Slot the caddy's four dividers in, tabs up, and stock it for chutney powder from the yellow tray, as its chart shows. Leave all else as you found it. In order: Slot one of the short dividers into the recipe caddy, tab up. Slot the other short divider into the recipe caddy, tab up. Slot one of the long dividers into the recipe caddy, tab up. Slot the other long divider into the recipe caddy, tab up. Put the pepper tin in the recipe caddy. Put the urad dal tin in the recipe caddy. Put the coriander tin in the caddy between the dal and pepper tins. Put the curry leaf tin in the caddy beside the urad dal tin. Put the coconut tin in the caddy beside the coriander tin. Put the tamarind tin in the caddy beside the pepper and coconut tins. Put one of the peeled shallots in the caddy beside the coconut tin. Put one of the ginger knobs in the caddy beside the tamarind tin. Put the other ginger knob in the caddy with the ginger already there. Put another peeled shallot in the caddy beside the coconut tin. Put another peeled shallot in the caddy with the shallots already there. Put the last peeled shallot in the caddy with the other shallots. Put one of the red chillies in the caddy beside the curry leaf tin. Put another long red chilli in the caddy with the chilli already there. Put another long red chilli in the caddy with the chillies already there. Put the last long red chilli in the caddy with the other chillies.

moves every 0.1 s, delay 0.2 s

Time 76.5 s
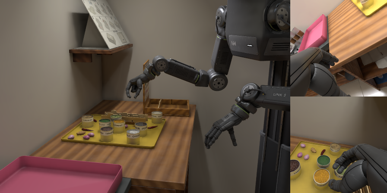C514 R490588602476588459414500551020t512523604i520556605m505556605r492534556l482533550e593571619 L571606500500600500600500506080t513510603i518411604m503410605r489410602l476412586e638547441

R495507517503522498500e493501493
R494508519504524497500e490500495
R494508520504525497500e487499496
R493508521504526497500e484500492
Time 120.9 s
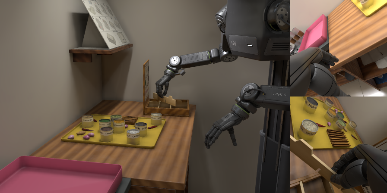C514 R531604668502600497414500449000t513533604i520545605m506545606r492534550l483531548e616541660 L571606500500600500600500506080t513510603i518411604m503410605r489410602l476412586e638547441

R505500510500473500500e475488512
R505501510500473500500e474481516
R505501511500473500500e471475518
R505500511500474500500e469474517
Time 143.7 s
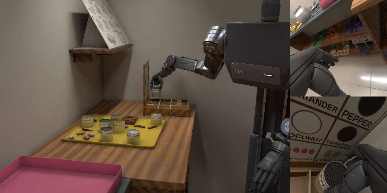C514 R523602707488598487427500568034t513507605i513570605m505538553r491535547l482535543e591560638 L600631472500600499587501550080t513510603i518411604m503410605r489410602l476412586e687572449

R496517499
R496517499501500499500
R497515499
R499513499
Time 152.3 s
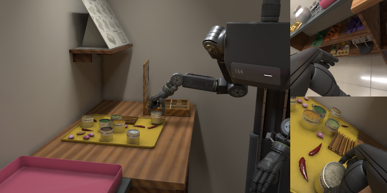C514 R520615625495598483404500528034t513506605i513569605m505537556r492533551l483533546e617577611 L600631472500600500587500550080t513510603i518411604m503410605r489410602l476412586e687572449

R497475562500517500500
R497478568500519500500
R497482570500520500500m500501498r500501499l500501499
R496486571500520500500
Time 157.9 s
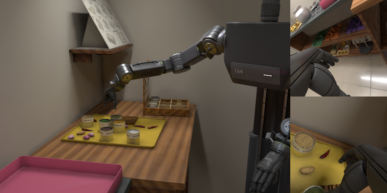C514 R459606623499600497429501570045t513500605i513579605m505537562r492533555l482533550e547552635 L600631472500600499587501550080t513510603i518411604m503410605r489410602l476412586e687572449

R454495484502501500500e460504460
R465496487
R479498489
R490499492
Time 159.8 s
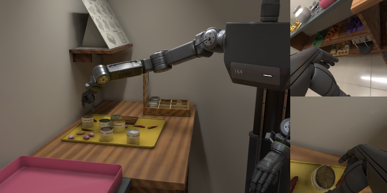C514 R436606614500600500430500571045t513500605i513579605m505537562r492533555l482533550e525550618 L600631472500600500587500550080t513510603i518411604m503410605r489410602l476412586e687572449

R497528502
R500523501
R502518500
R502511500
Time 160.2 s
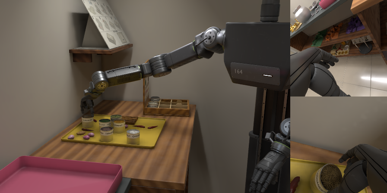C514 R434614615500600500430500571048t512498605i513581605m505537562r492533555l482533550e524554614 L599631472500600500587500550080t513510603i518411604m503410605r489410602l476412586e687572449

hold
hold
hold
hold
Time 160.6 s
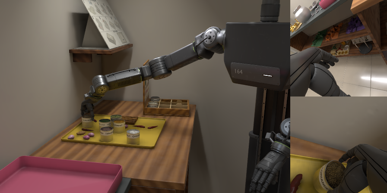C514 R434618615500600500430500571048t512498605i513581605m505537562r492533555l482533550e524556612 L600631472500600500587500550080t513510603i518411604m503410605r489410602l476412586e687572449

hold
Rt500504500i500495500
hold
Rt500504500i500495500
Rt500504500i500495500
Ri500495500
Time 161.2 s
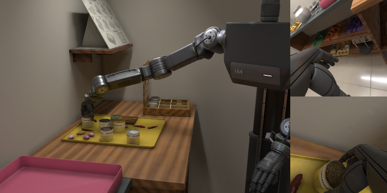C514 R434618615500600500430500571041t513502605i513575605m505537562r492533555l482533550e524557612 L600631472500600500587500550080t513510603i518411604m503410605r489410602l476412586e687572449

Rt500503500i500495500
Rt500503500i500495500
Rt500503500i500499500
Rt500501500i500497500
Rt500507500i500491500m500500498r500501499l500500499
Rt501513500i501485499m500500497r500500497l501500498
Rt501515499i501485498
Rt501517499i501485498m500500497r500500498l501500498
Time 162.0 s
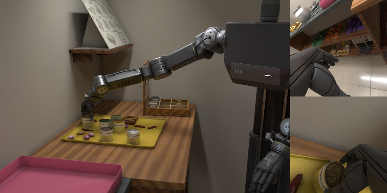C514 R434618615500600500430500571035t512505605i512570606m505537561r492534554l482533550e524557612 L600631472500600500587500550080t513510603i518411604m503410605r489410602l476412586e687572449

R501498500r500500498l500500498
R501491500m500500497r500500498
R501481500i502485498r500500498l500500498
R504466501
R507451503m500500498r500500498l500501498
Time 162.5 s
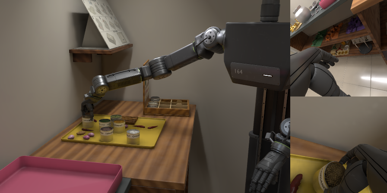C514 R434618615500600500430500571034t513506605i512569605m505537558r492533551l482533547e524556612 L600631472500600500587500550080t513510603i518411604m503410605r489410602l476412586e687572449

R514448506e508462533
R522458510e510453537
R529472511m500500498r500501499l500501498e513451536
R533483509e517463531
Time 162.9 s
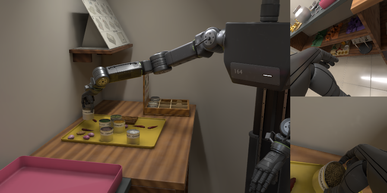C514 R435606616500600500430500571034t513506605i513569605m505537555r492533549l482534545e525550619 L600631472500600500587500550080t513510603i518411604m503410605r489410602l476412586e687572449

R539489509499500499500e529490529
R551493515e548518531
R562494524m500501499r500501499e563533532
R570494533501502500500e574535530
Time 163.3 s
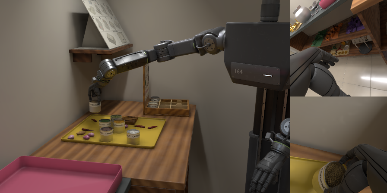C514 R445599619500600500430500571034t513506605i513569605m505537553r492534548l482535543e531538629 L600631472500600500587500550080t513510603i518411604m503410605r489410602l476412586e687572449

R574494536e577529526
R576495535e579522521
R576496534501502500500e580516516
R575497532e581515509
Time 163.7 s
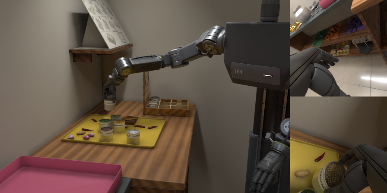C514 R464599626500600499430501571035t513506605i513569605m505538552r492535547l482535543e551549638 L600631472500600500587500550080t513510603i518411604m503410605r489410602l476412586e687572449

R575498532e582510503
R575498531e582504499
R574498533e581502492
R572499536500502500500e579512480
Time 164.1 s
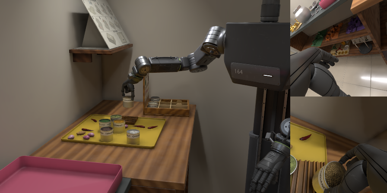C514 R487598636500600500431500572035t513506605i513569605m505538552r492535547l482535543e576554642 L600631472500600499587500550080t513510603i518411604m503410605r489410602l476412586e687572449

R567500542e572517472
R558502550e558521468
R547504558501501499500e539523470
R533506567e517521478
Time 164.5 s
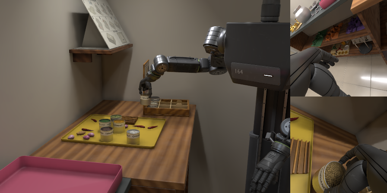C514 R509598647499600499432500573035t513506605i513569605m505538552r492535547l482535543e601557638 L600631472500600499587500550080t513510603i518411604m503410605r489410602l476412586e687572449

R520507572e498517489
R507508575e481513499
R499507571e471510505
R494506562e469504510
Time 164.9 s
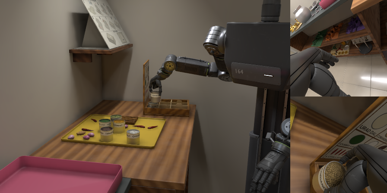C514 R521599666500600500432500573035t513506605i513569605m505538552r492535547l482535543e610563630 L600631472500600500587501550080t513510603i518411604m503410605r489410602l476412586e687572449

R493504546
R495502528501501500500
hold
hold
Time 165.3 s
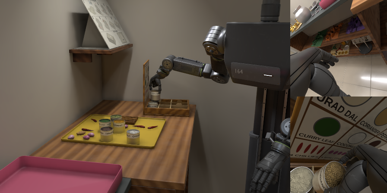C514 R521601687500600499432501573035t513506605i513569605m505538552r492535547l482535543e601565633 L600631472500600499587501550080t513510603i518411604m503410605r489410602l476412586e687572449

hold
hold
hold
hold
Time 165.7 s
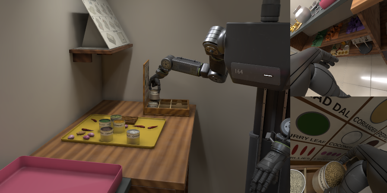C514 R520602690500600500433500574035t513506605i513569605m505538552r492535547l482535543e599564634 L600631472500600499587501550080t513510603i518411604m503410605r489410602l476412586e687572449

R499499499
hold
R499500499
hold
hold
R500499499
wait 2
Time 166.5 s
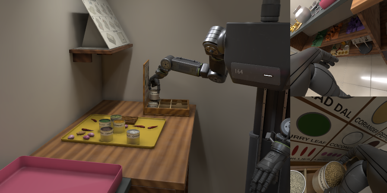C514 R520602690500600500433500574035t513506605i513569605m505538552r492535547l482535543e599564634 L600631472500600499587501550080t513510603i518411604m503410605r489410602l476412586e687572449

R499506499
R499513500
R499517500
R500517500
R500515499
R500514499
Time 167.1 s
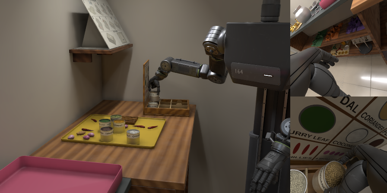C514 R519605690500600500433500574035t513506605i513569605m505538552r492535547l482535543e598565633 L600631472500600499587501550080t513510603i518411604m503410605r489410602l476412586e687572449

R500513499
R500513499
R500513499
R500513499
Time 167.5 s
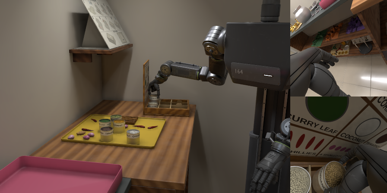C514 R519610691500600500433500574035t513506605i513569605m505538552r492535547l482535543e598567632 L600631472500600499587501550080t513510603i518411604m503410605r489410602l476412586e687572449

R500513499
R500512499
R500509499
hold
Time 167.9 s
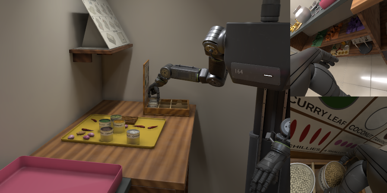C514 R519614690500600500433500574035t513506605i513569605m505538552r492535547l482535543e597569631 L600631472500600499587501550080t513510603i518411604m503410605r489410602l476412586e687572449

hold
hold
hold
Rt501512499i500489499r500501500
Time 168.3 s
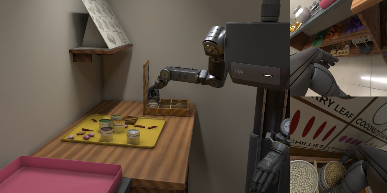C514 R519617690500600500433500574035t513506605i513569605m505538552r492535547l482535543e596570630 L600631472500600499587501550080t513510603i518411604m503410605r489410602l476412586e687572449

R500500500t500504500i500496500
Rt500499500i500501500r500499500
R500497500t500499500r500499500
R501489499t500498500i500502500
R501479497t500498500i500502500
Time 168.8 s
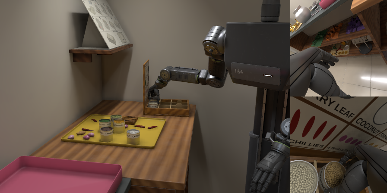C514 R519617691500600500433500574036t513505605i513570605m505538552r492536547l482535543e596570630 L600631472500600499587501550080t513510603i518411604m503410605r489410602l476412586e687572449

R503471487499500500500t500494500i500507500m500500502r500500501l500500501
R505468474498501501500t500496500i500507500m500499505
R508474456497501502500t500498500r500499505l500498504
R509482441496502504500t500501500m500500505l500499503
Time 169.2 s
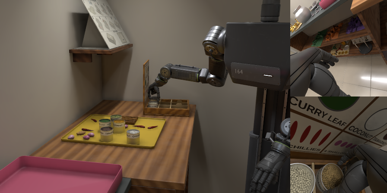C514 R519612690500600500433500574041t513502605i513573606m505538553r492535548l482535543e598568631 L600631472500600499587501550080t513510603i518411604m503410605r489410602l476412586e687572449

R509489431496502504500t500501500m500500505l501499505
R505492426495503505500r500500504
R497494425495503505500m500500503l501499503e518513477
R487496426495503505500l500500501e510508486
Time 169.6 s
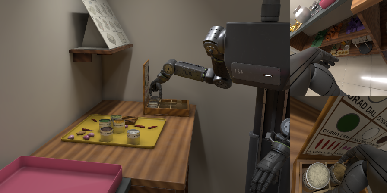C514 R521605674497600497434500575045t513500605i513578605m505537559r492534552l482534547e606571626 L600631472500600499587501550080t513510603i518411604m503410605r489410602l476412586e687572449

R475498429495502505500m500500501l500500501e499500501
R466499433494502505500e487496512
R457500438494502506500e473502512
R452501442494502506500e462505512
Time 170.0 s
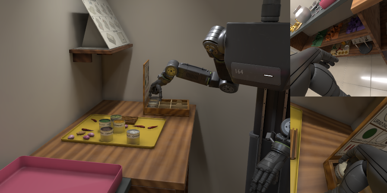C514 R519604652492599493436500577045t513500605i513578605m505537562r492534555l482533550e610574620 L600631472500600499587501550080t513510603i518411604m503410605r489410602l476412586e687572449

R448502444495502506500e453506512
R446502447496502505500e446498518
R445501448496502505500e441490522
R445501449496502505500e435482524
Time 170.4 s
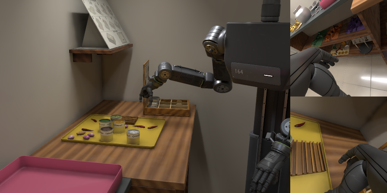C514 R504604633485598488438500579045t513500605i513578605m505537562r492534555l482533550e600575624 L600631472500600499587501550080t513510603i518411604m503410605r489410602l476412586e687572449

R446501449496503505500e431477522
R446502449496503505500e426472518
R446501449496502506500e423468512
R447501450496502505500e422464506
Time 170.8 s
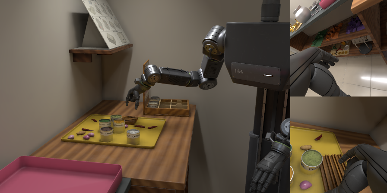C514 R487605617480597485440500580045t513500605i513578605m505537562r492534555l482533550e581571631 L600631472500600499587501550080t513510603i518411604m503410605r489410602l476412586e687572449

R454501457496502505500e428462501
R462500465497502504500e439463498
R476499478e459472497
hold
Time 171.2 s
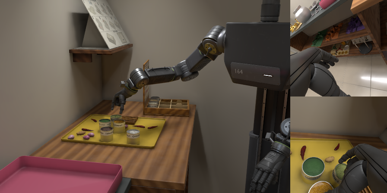C514 R470606601474595482442500582045t513500605i513578605m505537562r492534555l482533550e557561634 L600631472500600499587500550080t513510603i518411604m503410605r489410602l476412586e687572449

R496498496
hold
hold
hold
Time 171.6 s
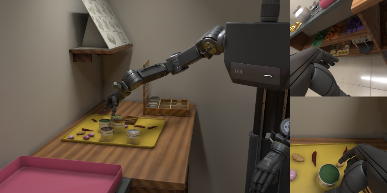C514 R463606596472594481443500583045t513500605i513578605m505537562r492534555l482533550e547554634 L600631472500600500587500550080t513510603i518411604m503410605r489410602l476412586e687572449

hold
hold
R502500500
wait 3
R492503505t500498500i500502500
R483508510
R482518510
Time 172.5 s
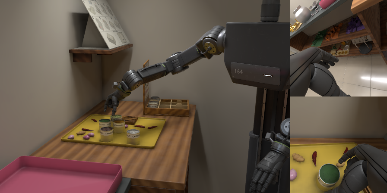C514 R463606596472594480443500582045t513500605i513578605m505537562r492534555l482533550e547554634 L600631472500600500587500550080t513510603i518411604m503410605r489410602l476412586e687572449

R487526507e493506493
R494526503e495507493
R498522501
R501517501
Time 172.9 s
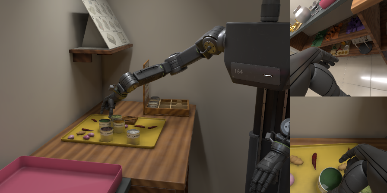C514 R459610599472594480443501582048t513498605i513580605m505537562r492534555l482533550e544555632 L600631472500600500587500550080t513510603i518411604m503410605r489410602l476412586e687572449

R501514500
hold
hold
R501501500
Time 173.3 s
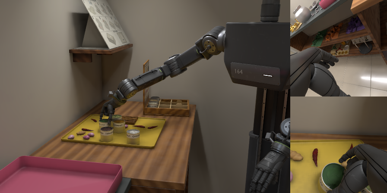C514 R458617599472594480443500582048t512498605i513580605m505537562r492534555l482533550e544557630 L600631472500600500587500550080t513510603i518411604m503410605r489410602l476412586e687572449

hold
hold
hold
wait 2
R501499501
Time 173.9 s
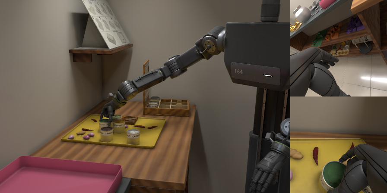C514 R458618599472594480443500582048t512498605i513580605m505537562r492534555l482533550e544558630 L600631472500600500587500550080t513510603i518411604m503410605r489410602l476412586e687572449

hold
hold
R501498500
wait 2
R501499500
Rt500502500i500498500
Rt500504500i500495500
Rt500504500
Rt500504500i500496500
Rt500504500i500496500
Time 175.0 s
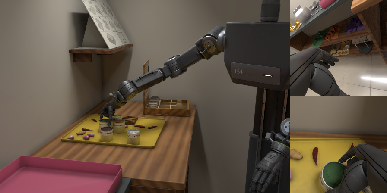C514 R458618599472594480443500582043t513501605i513576605m505537562r492534555l482533550e544558630 L600631472500600500587500550080t513510603i518411604m503410605r489410602l476412586e687572449

Ri500496500
Rt500503500i500496500
Rt500503500i500495500
Rt500503500
Rt500501500i500497500
Rt500507500i500492500m500500498r499500499l500500499
Rt501514499i501486499m500500497r500500497l500500498
Rt501515499i501486499
Rt501517499i501485498m500500497l501500498
R501496500r500500498l501500498
